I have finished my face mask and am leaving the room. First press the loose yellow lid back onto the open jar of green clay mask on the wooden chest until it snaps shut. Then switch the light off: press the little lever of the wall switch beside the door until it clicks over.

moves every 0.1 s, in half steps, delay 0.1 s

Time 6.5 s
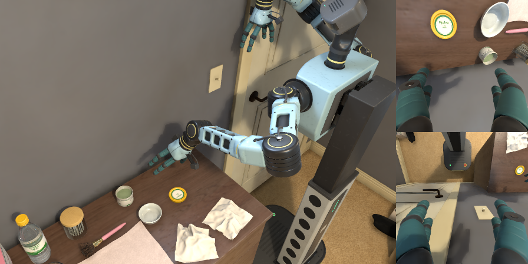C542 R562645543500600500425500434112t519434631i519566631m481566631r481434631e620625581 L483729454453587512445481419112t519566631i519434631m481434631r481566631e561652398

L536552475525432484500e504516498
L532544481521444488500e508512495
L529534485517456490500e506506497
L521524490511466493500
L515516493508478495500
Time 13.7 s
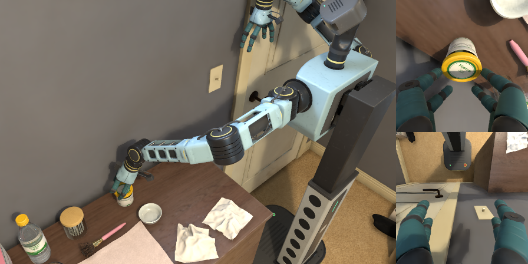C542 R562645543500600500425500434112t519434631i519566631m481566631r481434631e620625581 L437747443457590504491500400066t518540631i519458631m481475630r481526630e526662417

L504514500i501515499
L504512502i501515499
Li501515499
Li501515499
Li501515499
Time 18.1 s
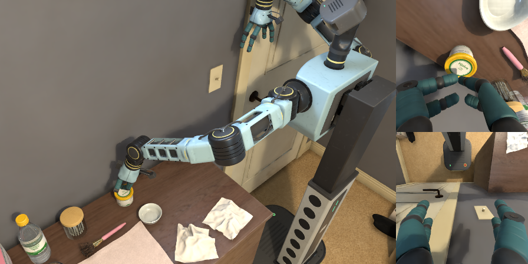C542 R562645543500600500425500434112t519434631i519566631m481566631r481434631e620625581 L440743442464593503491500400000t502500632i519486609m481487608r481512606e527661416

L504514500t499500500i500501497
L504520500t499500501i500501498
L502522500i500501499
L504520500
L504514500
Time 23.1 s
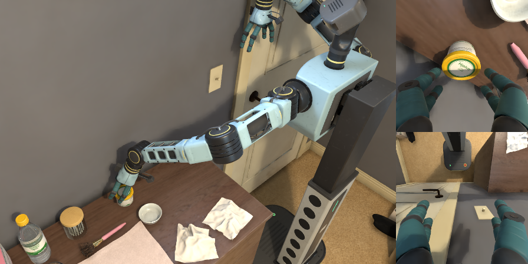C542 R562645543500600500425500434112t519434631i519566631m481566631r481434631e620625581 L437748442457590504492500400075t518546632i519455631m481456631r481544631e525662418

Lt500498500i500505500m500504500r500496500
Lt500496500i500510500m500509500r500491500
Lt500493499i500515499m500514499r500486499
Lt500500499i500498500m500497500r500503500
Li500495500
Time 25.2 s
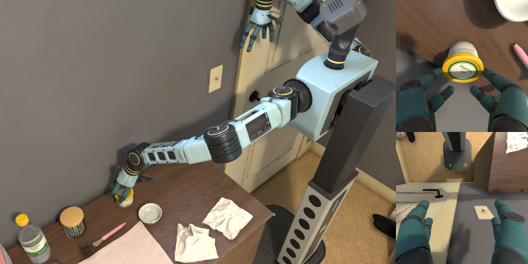C542 R562645543500600500425500434112t519434631i519566631m481566631r481434631e620625581 L437749442457590504492500400066t518542631i519460631m481479629r481522629e525662419

hold
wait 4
L504490502
L504484502
hold
hold
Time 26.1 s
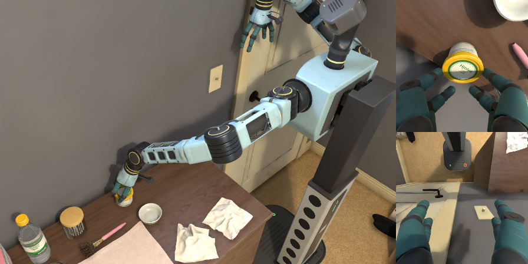C542 R562645543500600500425500434112t519434631i519566631m481566631r481434631e620625581 L437747443457590504492500400066t518542631i519460631m481480629r481521629e525662418

L504494500
L504494500
hold
hold
hold
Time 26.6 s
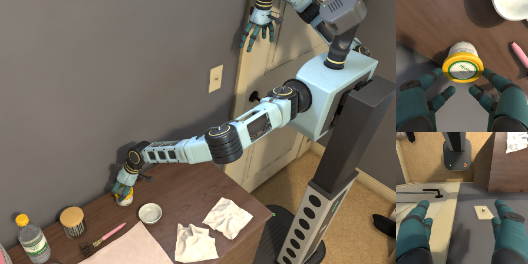C542 R562645543500600500425500434112t519434631i519566631m481566631r481434631e620625581 L437747443457590504492500400066t518542631i519460631m481480629r481521629e525662418

hold
L504502500
L504504500
L504506500
L504504500
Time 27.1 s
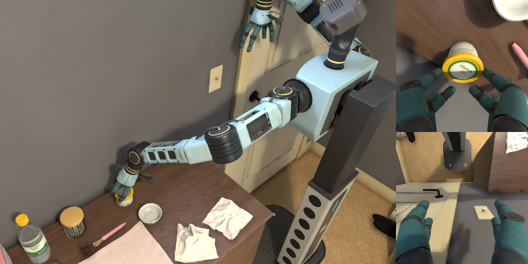C542 R562645543500600500425500434112t519434631i519566631m481566631r481434631e620625581 L437748442457590504492500400066t518542631i519460631m481480629r481521629e525662418

L504502502
hold
hold
hold
hold
R500508498505498506500e504492498 L504498500t500494500i500509499
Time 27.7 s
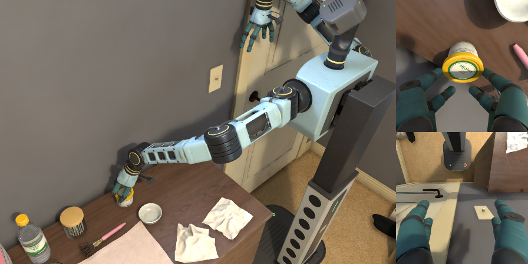C542 R562645543500600500425500434112t519434631i519566631m481566631r481434631e620625581 L437749443457590504492500400066t518542631i519460631m481480629r481521629e525662418

R491518495511498513500e506490497 Lt500501500i500501500
R483530490520496522500 Lt500502500i500498500m500498500r500502500
R477540486527496528500 L504494500t500504500i500496500m500495500r500505500
R470548485531494533500 L504480500t500510500i500490500m500482501r500518501
R468552485533494535500 L504460500t500521500i500478500m500465503r500534503
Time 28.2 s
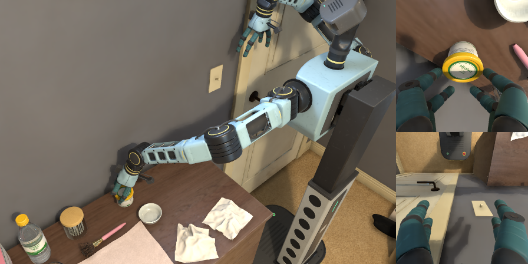C542 R557653542483597516427499432112t519434631i519566631m481566631r481434631e621624581 L437747443457590504492500400081t518550631i519453631m481470630r481531630e525662418

R466552485536492537500e498500498 L510436497t500516501i500478500m500461503r500538503e524498474
R468552485536492537500e493494489 L522418494t500512499m500470500r500529500
R468554483536492537500e490492483 L539406490r500516498
R468554483534492537500 L557402485t500502500
R468556483534492537500 L565404482t500501500m500497499
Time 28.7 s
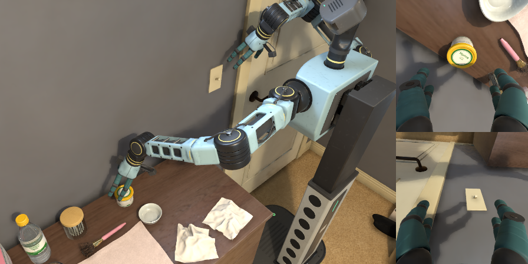C542 R550662539461585536430498428112t519434631i519566631m481566631r481434631e620623579 L442732441457590504492500400112t518566631i519434631m481436631r481564631e534661410

R466556483534492537500 L563412484
R466556485536492537500 L551430487m500499500r500501500
R464556485536492537500 L537450491
R466554485533492535500 L524470494
R468550485531492533500
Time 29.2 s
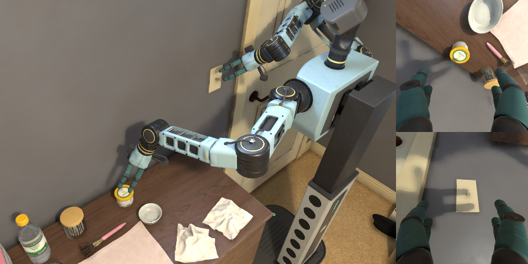C542 R541673537440562551434499425112t519434631i519566631m481566631r481434631e615623571 L451719439456590504492500400112t518566631i519433631m481434631r481566631e543659404

R475542486525494528500
R483530490520496522500
R491518495
hold
hold
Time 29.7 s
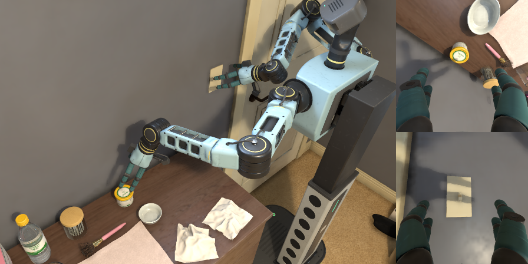C542 R537679535431545557436500423112t519434631i519566631m481566631r481434631e610624565 L452719439457590504492500400112t518566631i519433631m481434631r481566631e544659404

hold
hold
hold
hold
R506498499 L502500500
hold
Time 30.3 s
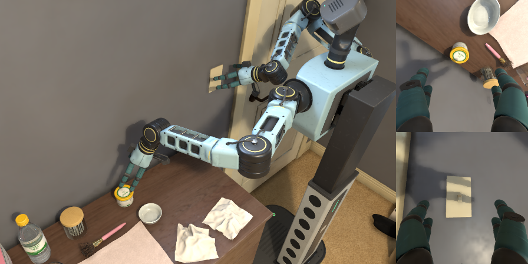C542 R537679535431545557436500423112t519434631i519566631m481566631r481434631e610624565 L452719439457590504492500400112t518566631i519433631m481434631r481566631e544659404

hold
L502498500
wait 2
Rt500505502i500498501m500498501r500502501
Rt500530509i500487505m500487505r500513505
Rt500558507i500468509m500468509r500532509
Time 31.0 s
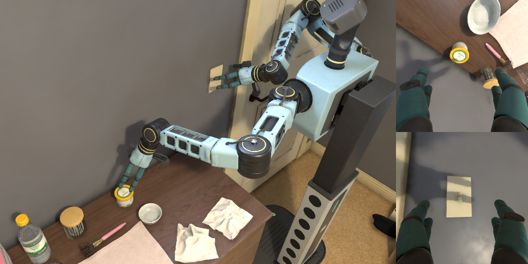C542 R537679535431545557436500423104t519442635i519563633m481563632r481437632e610624565 L451719439457590504492500400112t518566631i519433631m481434631r481566631e544659404

Rt500578494i500452508m500452508r500548508
Rt500572480i500454503m500454503r500546503
Ri500471500m500471500r500529500
Rt500520488m500487499r500513499
Rt499509495i500489499m500496499
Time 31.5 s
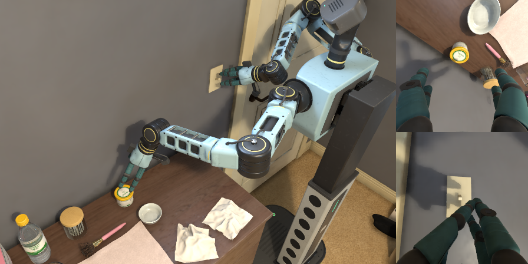C542 R537679535431545557436500423000t519519629i519530641m481513640r481487640e610624565 L451719439457590504492500400112t518566631i519433631m481434631r481566631e544659404

Rt495503496i500482495m500495495r500505495
Rt490494500i500479483m500497485r500504484
Rt485485501i500486473m500501474r500499474
Rt489486501i500490469m500504473r500496473
Ri500491475
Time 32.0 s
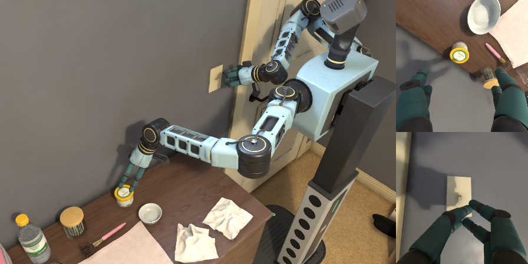C542 R537679535431545557436500423000t504504631i519514616m481510615r481490615e610624565 L451719439457590504492500400112t518566631i519433631m481434631r481566631e544659404

Rt496493500i500499489r500497490
Rt497497500i500503497m500503497r500497496
Rt498499500i500502497m500502497r500498497
R497500508i500500497m500501497r500499497
R482504524t499500500i500499497m500500497r500500497e502500504
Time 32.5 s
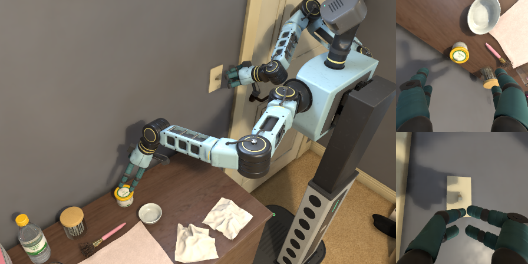C542 R537679535431545557436500423000t502500631i519514607m481513607r481487607e610624565 L451719439457590504492500400112t518566631i519433631m481434631r481566631e544659404

R471510537
R468516541t499500501i500499499
R475522532
R484526522
R495530511
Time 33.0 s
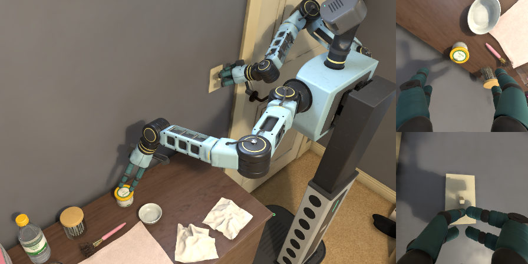C542 R531684542431546557436500423000t501500633i519513606m481513606r481487606e610626567 L451719439457590504492500400112t518566631i519433631m481434631r481566631e544659404

R500532504
R502526500
R502518500
hold
hold
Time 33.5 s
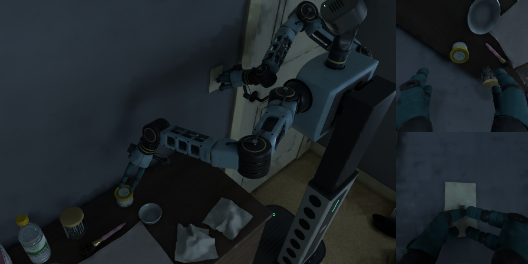C542 R530688542431545557436500423000t501500633i519513606m481513606r481487606e609628567 L451719439457590504492500400112t518566631i519433631m481434631r481566631e544659404

hold
R511496493496500496500
R519494486491500491500t500499500
R528490475484500483500
R533488467480500476500t500500499
R537488462477500472500
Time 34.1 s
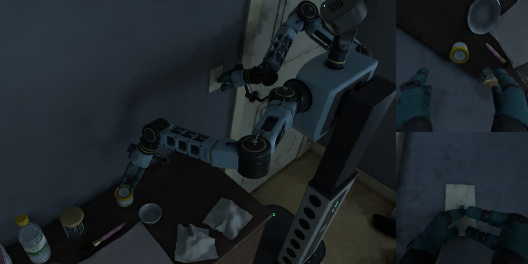C542 R533687539434552554436499423000t501500633i519513606m481513606r481487606e610628568 L451719439457590504492500400112t518566631i519433631m481434631r481566631e544659404

R539490460475500468500
R538492458473500466500e501504508
R537492460473500466500e499506506
R535492463473502468500e498508504
R533494465475502472500
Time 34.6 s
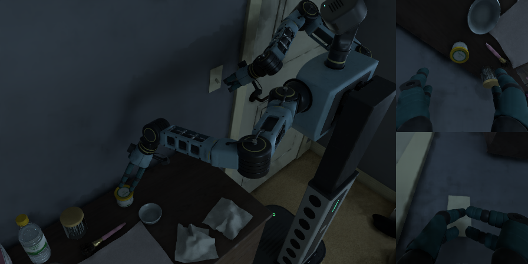C542 R541686530450576541436500423000t502500632i519513606m481513606r481487606e610629571 L451719439457590504492500400112t518566631i519433631m481434631r481566631e544659404

R526496472480500478500
R520496480486500483500
R513498489491500489500
hold
hold
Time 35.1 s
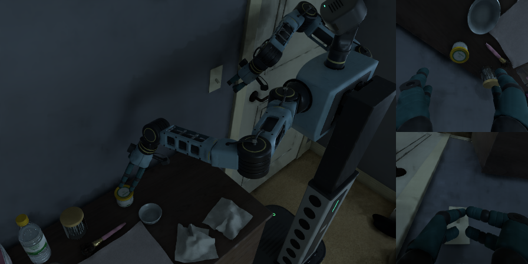C542 R545685526459585534436500423000t502500632i519513606m481513606r481487606e610630571 L451719439457590504492500400112t518566631i519433631m481434631r481566631e544659404

hold
hold
Rt501497502i500501503m500502503r500498503
Rt504480506i500512515m500512515r500488515
Rt510458506i500532525m500532525r500468525
Rt514445499i500544522m500544522r500456522
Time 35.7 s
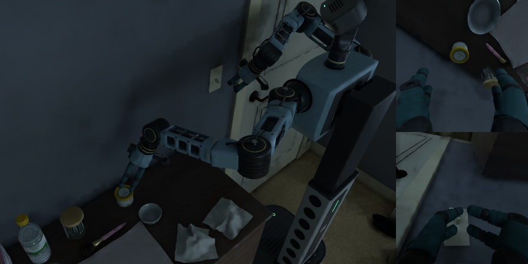C542 R545686526460585533436500423042t508472639i519531625m481531625r481469625e610631571 L451719439457590504492500400112t518566631i519433631m481434631r481566631e544659404

Rt512454494i500538512m500538512r500462512
Rt507472493
Rt504488495i500514499m500514499r500486499
hold
Rt501498499
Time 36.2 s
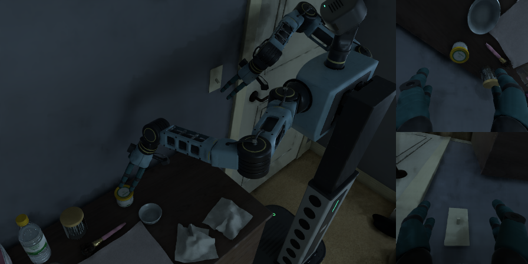C542 R545686526460585533436500423112t518435631i519564631m481564631r481436631e610631571 L451719439457590504492500400112t518566631i519433631m481434631r481566631e544659404

Rr500498500
hold
hold
hold
hold
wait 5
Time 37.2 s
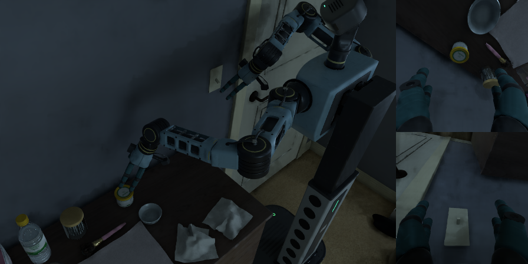C542 R545686526460585533436500423112t518433631i519566631m481566631r481434631e610631571 L451719439457590504492500400112t518566631i519433631m481434631r481566631e544659404

hold
hold
hold
hold
hold
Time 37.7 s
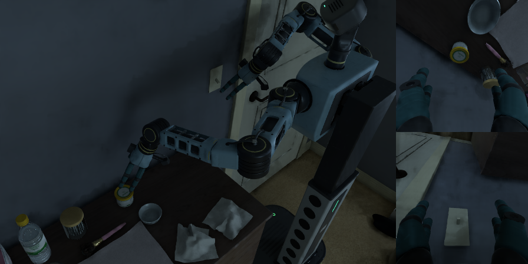C542 R545686526460585533436500423112t518433631i519566631m481566631r481434631e610631571 L451719439457590504492500400112t518566631i519433631m481434631r481566631e544659404

done
